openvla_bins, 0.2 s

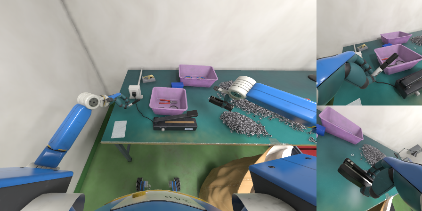R 401 -10 636, 0 66 75, 68 -55 48, 31, tips 15 22 124, 22 68 125, 4 69 125. L -194 -1 667, 57 54 62, 0 75 -66, 6, tips 16 -37 123, 20 -58 124, 4 -58 124. Base. Head 0 49. Camera 754, 0 -66 -75

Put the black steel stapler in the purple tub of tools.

98 124 134 128 118 116 44 129 128 128 128 128 128 128 128 128 128 128 128 128 128 128 0 128 128 128 128 128 128 128 128 128 128 128 128 128 128
